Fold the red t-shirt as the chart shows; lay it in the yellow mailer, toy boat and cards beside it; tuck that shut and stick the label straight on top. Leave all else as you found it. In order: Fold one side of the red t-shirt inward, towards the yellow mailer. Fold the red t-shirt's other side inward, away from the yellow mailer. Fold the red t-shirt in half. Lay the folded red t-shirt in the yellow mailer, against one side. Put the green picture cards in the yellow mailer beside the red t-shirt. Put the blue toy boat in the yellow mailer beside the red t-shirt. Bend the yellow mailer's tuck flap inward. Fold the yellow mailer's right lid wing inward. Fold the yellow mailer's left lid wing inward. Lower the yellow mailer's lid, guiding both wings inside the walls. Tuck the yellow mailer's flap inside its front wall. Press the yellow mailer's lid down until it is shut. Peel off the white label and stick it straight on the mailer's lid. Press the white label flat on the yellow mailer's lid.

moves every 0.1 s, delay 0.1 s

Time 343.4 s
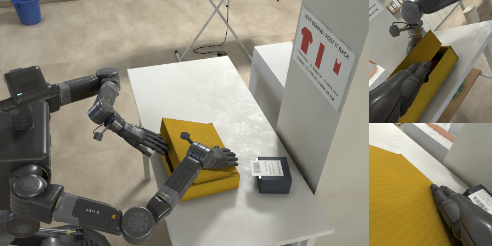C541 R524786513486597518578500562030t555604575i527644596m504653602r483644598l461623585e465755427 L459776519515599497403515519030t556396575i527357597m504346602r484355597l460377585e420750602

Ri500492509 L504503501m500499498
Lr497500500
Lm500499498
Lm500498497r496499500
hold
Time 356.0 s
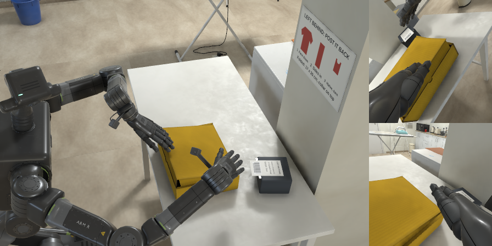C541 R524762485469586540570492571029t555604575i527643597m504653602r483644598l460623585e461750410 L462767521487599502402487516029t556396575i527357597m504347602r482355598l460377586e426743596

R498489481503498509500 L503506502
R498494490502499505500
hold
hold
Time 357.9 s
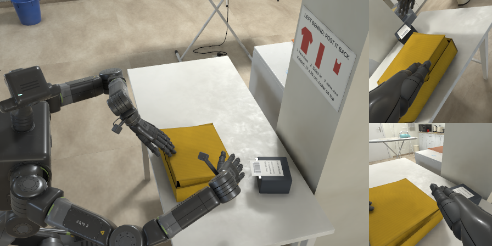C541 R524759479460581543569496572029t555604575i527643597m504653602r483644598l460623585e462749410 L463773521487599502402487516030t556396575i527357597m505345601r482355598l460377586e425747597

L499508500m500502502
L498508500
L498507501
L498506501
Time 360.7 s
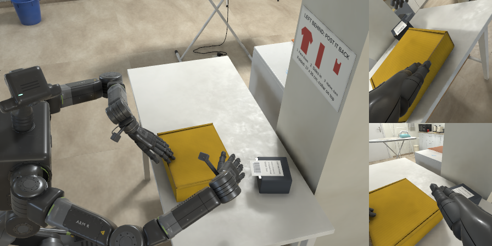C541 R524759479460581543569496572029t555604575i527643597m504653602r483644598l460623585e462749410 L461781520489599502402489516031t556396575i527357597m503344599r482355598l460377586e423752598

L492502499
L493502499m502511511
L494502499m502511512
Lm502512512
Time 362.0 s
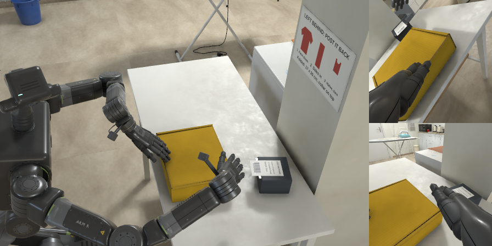C541 R524759479460581543569496572029t555604575i527643597m504653602r483644598l460623585e462749410 L459779520488599502402488516027t556396575i527357596m506352608r482355598l460377586e424751598

L493483514500502498500m499502502
L492480517500502497500m498495495
L491479519499502497500m498489489
L491479520m499492492
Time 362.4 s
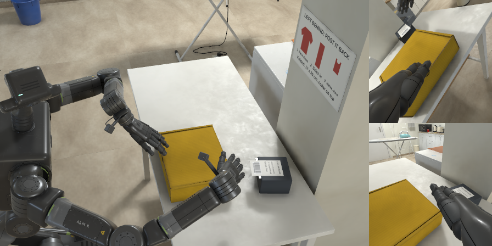C541 R524758479460581543569496572029t555604575i527643597m504653602r483644598l460623585e461749410 L457773525491600502402491518025t556396575i527357596m505355610r482355598l460377586e420747603

L492483516500501498500m500494494e488490514
Lm500497497
L498497502
hold
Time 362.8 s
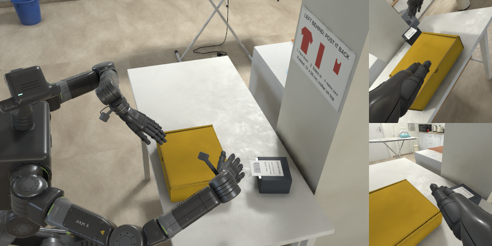C541 R524758479460581543569496572029t555604575i527643597m504653602r483644598l460623585e461749410 L455767530493600502402493520029t556396575i527357596m505347602r482355598l460377586e417745607

hold
hold
hold
Rt503498501i499499502m500499501
Rt519481511i496491510m500482514r500492508l500499502
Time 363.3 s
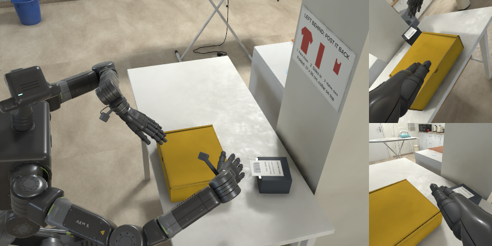C541 R524759479460581543569496572029t556604575i527643597m504653602r483644598l460623585e462749410 L455767530493600502402493520029t556396575i527357596m505347602r482355598l460377586e417745607

Rt522452530i492478520m500429521r502456522l502482514
Rt501424544i491468523m501398489r505411506l511438515
Rt457409541i492472517m502414460r507407463l517420486
Rt445427523i496482509m502458455r506441451l514439462
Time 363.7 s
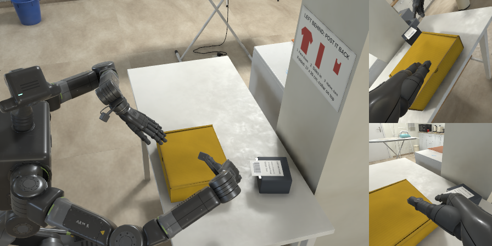C541 R524759479460581543569496572035t564533619i517613621m505552601r487558606l468563601e462749410 L455767530493600502402493520029t556396575i527357596m505347602r482355598l460377586e417745607

Rt456457505m501491477r503482464l511475463
Rt481480497m501498493l506497483
Rt489492498m500500495r500500494l502500494
Rl501500495 B504500500
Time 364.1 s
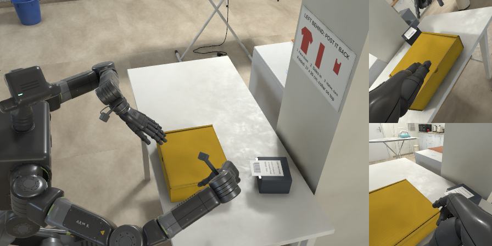C541 R524759479460581543569496572069t521490624i515605624m506543578r490540571l479539564e461749410 L455767530493600502402493520029t556396575i527357596m505347602r482355598l460377586e417745607

B515500500
Rt498500500 B527500500
Rr500500499 B534500500
B530500500
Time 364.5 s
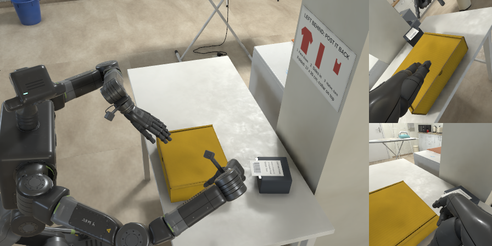C541 R533758481460581543569496572072t515488623i515605624m506544574r490540566l479539559e471749413 L464767533493600502402493520029t556396575i527357596m505347602r482355598l460377586e426745609

B517500500
hold
R491493498500500499500
R495496499
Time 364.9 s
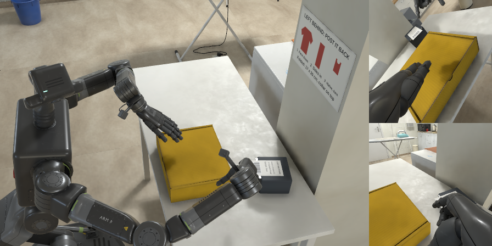C541 R537758482460581543569496572072t515488623i515605624m506544574r490540566l479539559e475749412 L468767534493600502402493520029t556396575i527357596m504347602r482355598l460377586e430744610

hold
hold
hold
hold
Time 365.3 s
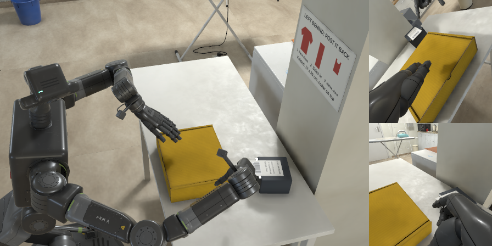C541 R537759482459581543569497572072t515488623i515605624m506544574r490540566l479539559e475748414 L469768534493600502402493520029t556396575i527357596m504347602r482355598l460377586e430745610

hold
hold
hold
R503500499501505506500t500501500i500495501
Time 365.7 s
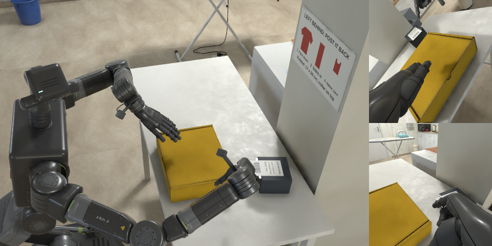C541 R537758482459581543569496572072t515488623i515605624m506544574r490540566l479539559e475748413 L468767534493600502402493520030t556396575i527357596m504347602r482355598l460377586e430745610

R506500498501510511500t500506501i500489501
R508500496502512515500t500511501i500484501
R508500496502513515500t500515501i500486500
R508501496502513515500t500513500i500487500
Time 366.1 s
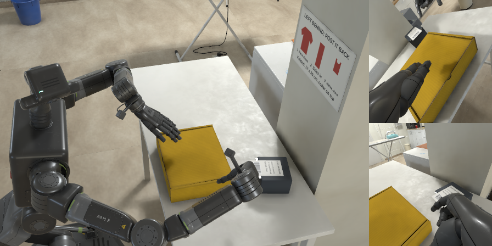C541 R540759481453572551578508562053t515498624i515589625m506544574r490540566l479539559e475748415 L468767534493600502402493520029t556396575i527357596m504347602r482355598l460377586e430745610

R508501496502513515500t500512500i500487500
R508500496502513515500t500513500i500487500
R508500496502512515500t500513500i500488500
R507501497501512515500t500511500i500490500
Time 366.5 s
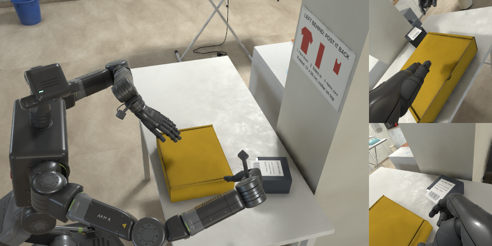C541 R544759480449560562585523547030t515514624i515574625m506543574r490540566l479539559e476747416 L468767534493600502402493520029t556396575i527357596m504347602r482355598l460377586e430745610

R507501497501513515500t500509500i500496500
R507501497502513515500t500509500i500496500
R507501496502513514500t500501500i500496500
R506503497502512515500t500499500i499499500
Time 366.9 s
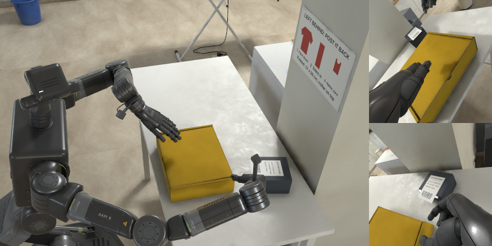C541 R547760479449547572585540534017t515524624i516568625m506543574r490540566l479539559e476747417 L468767534493600502402493520029t556396575i527357596m504347602r482355598l460377586e430745610

R506503497502513515500t500499500
R505504498502513515500t500506499i500497499m500500499
R505504498502513515500t500502500i500499500m500501500
R505506498501512515500t500502500i500499500m500500501
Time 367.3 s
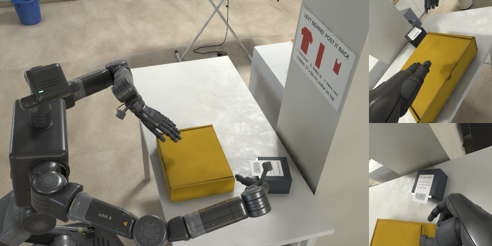C541 R550761478454535582580557520014t515526624i515566625m506544574r490540566l479539559e476748417 L468767534493600502402493520029t556396575i527357596m504347602r482355598l460377586e430745610

R505507499501512515500t500504499i500495499m500500499r500500499l500501499
R505508499502513515500t500501500i500499500m500500501r500501500l500501500
R505508500502513514500t500505499i500496499m500500499r500500499
R504508499502513515500t500499501i500504501m500500501r500500501l500500501e500501500
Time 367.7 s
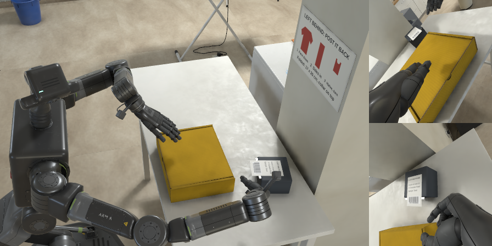C541 R553764477463524590569572509012t515527624i515564625m506544574r490540566l479540559e476749417 L468768534493600502402493520029t556396575i527357596m504347602r482355598l460377586e430745610

R504508500502512515500
R504508499502512515500
R504509501502512515500
R504508501501513515500
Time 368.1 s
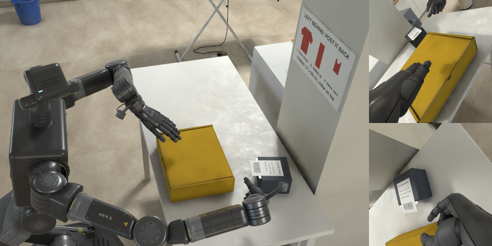C541 R556768477475515596553585501014t515526625i516567625m506544574r490540566l478539560e476750418 L468768534493600502402493520029t556396575i527357596m504347602r482355598l460377586e430745610

R503508502501513515500
R502507503502513515500
R502508504502513514500
R503509508502512514500
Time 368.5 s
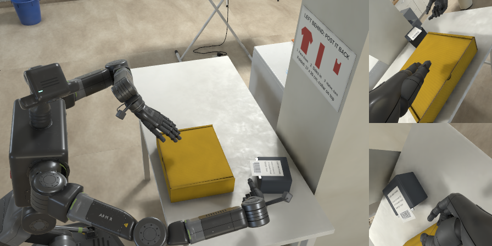C541 R558771478490509599534594495014t515526625i516567625m506544574r490540566l478539560e476752417 L468767534493600502402493520029t556396575i527357596m504347602r482355598l460377586e430745610

R504511512502512515500
R505513517502513515500
R504513520501513515500
R503513520501513515500
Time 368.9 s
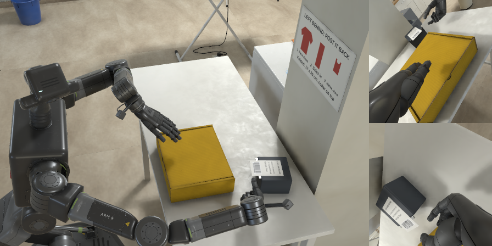C541 R561776484506506600513599494014t515526625i516567625m506544574r490540566l478539560e476754421 L468768534493600502402493520029t556396575i527357596m504347602r482355598l460377586e430745610

R502511519502512514500
R501507512501508509500
hold
hold
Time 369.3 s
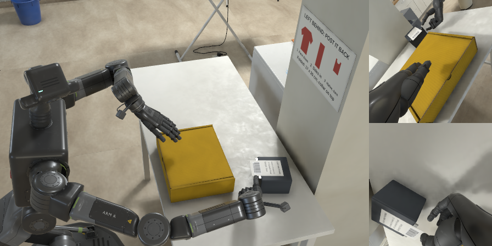C541 R562780489516506598499600494014t515526625i516567625m506544574r490540566l478539560e477755424 L468768534493600502402493520029t556396575i527357596m504347602r482355598l460377586e430745610

hold
hold
hold
R498497500
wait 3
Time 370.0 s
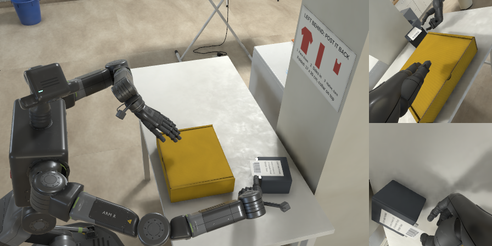C541 R562779489516506598499600494014t515526625i516567625m506544574r490540566l478539560e477755423 L468767534493600502402493520029t556396575i527357596m504347602r482355598l460377586e430745610

hold
R499499503
R499499505
R499498507
R499498507
R499499507
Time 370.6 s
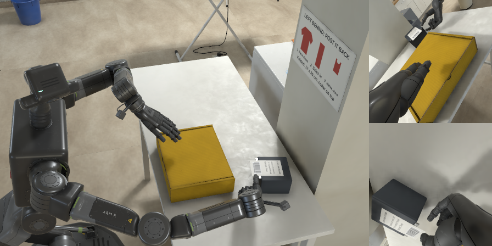C541 R562779491516506599499600494014t515526625i516567625m506544574r490540566l478539560e477755425 L468768534493600502402493520029t556396575i527357596m504347602r482355598l460377586e430745610

R499499506
R499499506
R499498507e502497504
R499499507e502497505
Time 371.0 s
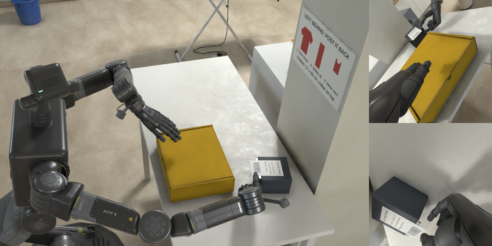C541 R562780493516506599499600494014t515526625i516567625m506544574r490540566l478539560e478755426 L468767534493600502402493520030t556396575i527357596m504347602r482355598l460377586e430745610

R499499506e502497505
R499499506
R499499506
R499498507
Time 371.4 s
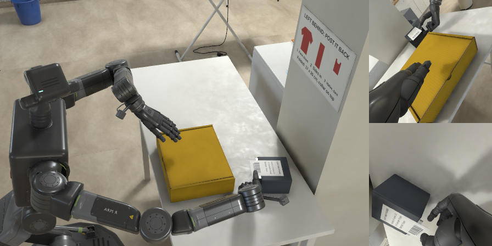C541 R563780496516506598499600494014t515526625i516567625m506544574r490540566l478539560e478754428 L468767534493600502402493520029t556396575i527357596m504347602r482355598l460377586e430745610

R499499507
R499499507
R499499507
R499498506
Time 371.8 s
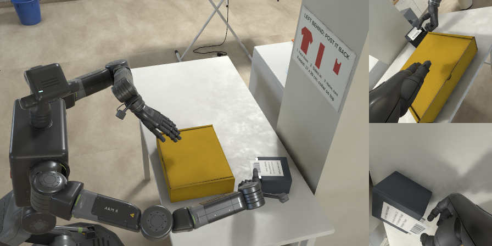C541 R563780498516506599499600494014t515526625i516567625m506544574r490540566l478539560e479754430 L468768534493600502402493520029t556396575i527357596m504347602r482355598l460377586e430745610

hold
hold
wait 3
Rt500505500i500496500
Rt500506500i500495500
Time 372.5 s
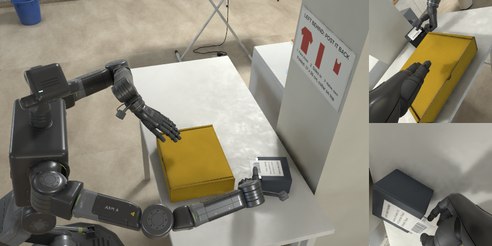C541 R563780500516506598499600494014t515526625i516567625m506544574r490540566l478539560e479754430 L468767534493600502402493520029t556396575i527357596m504347602r482355598l460377586e430745610

Rt500506500i500495500
Rt500505500i500494500
Rt500505500i500495500
Rt500505500i501494500
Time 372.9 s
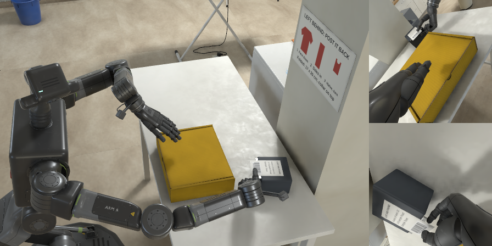C541 R563780500516506598499600494004t515533625i516561626m506544574r490540566l478539560e479754430 L468767534493600502402493520029t556396575i527357596m504347602r482355598l460377586e430745610

Rt500505500i501494500
Rt500505500i501494500
Rt500505500i501494500
Rt500502499i500497499
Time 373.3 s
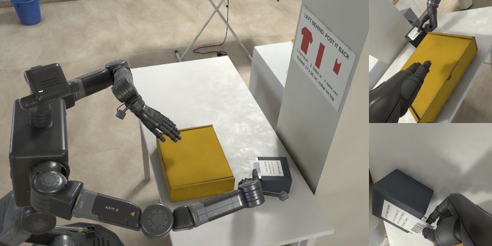C541 R563780500516506598499600494000t515539625i517554626m506544574r490540566l478539560e479754430 L468767534493600502402493520029t556396575i527357596m504347602r482355598l460377586e430745610

Rt500508497i501492497m500500499r500500499l501500499
Rt501513495i502488495m500500497r500500497l501500497
Rt501518494i502487495
Ri502489495m500500497r500500497
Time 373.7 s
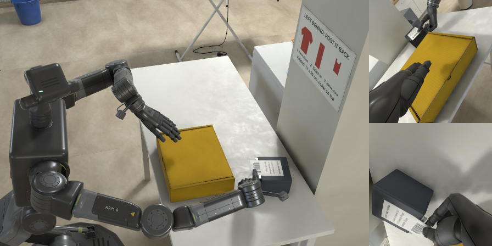C541 R563780500516506598499600494000t515539625i517550625m506544573r490540565l479539558e479754430 L468768534493600502402493520029t556396575i527357596m504347602r482355598l460377586e430745610

Rt502517494m500500497r500500497l500500498
Rt502516494m500500497r500500497l500500498
Rm500500497r500500497l500500498
Rm500500497r500500497l501501498
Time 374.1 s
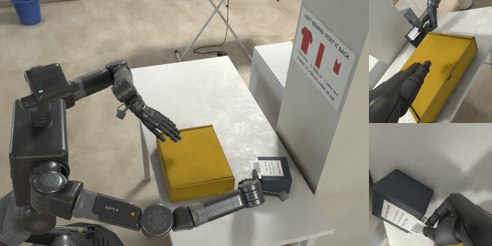C541 R563780500516506598499600494000t515540625i517549625m506544569r490540562l479539556e479754430 L468767534493600502402493520029t556396575i527357596m504347602r482355598l460377586e430745610

hold
Rm500500497r500501497l500501498
hold
Rm500500497l500500498
hold
Rm500501498r499501499l500501499
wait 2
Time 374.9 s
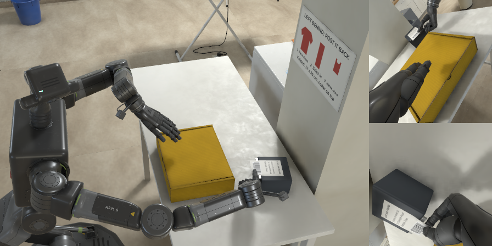C541 R563780500516506598499600494000t515540625i517549625m506545563r490542556l478542551e479754430 L468767534493600502402493520029t556396575i527357596m504347602r482355598l460377586e430745610

R499498500r500502499
R500496500
R500494501
R500493501
R499493501
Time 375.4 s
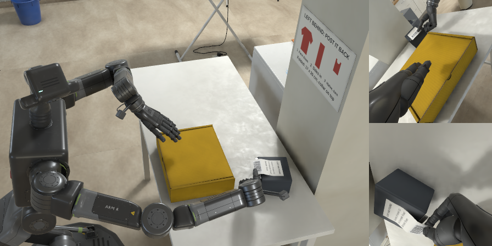C541 R563778500516506598499600494000t515539625i518549625m506545563r490543556l478542551e479753431 L468767534493600502402493520029t556396575i527357596m504347602r482355598l460377586e430745610

R500493501
R500493501
R499493502
R499492502
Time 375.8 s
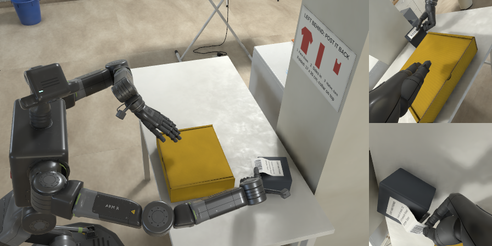C541 R564776500516506598499600494000t515539625i518549625m506545563r490543556l478542551e479752431 L468768534493600502402493520029t556396575i527357596m504347602r482355598l460377586e430745610

R499492502
R500493500
R500493500t503517494i501491496
R500494500
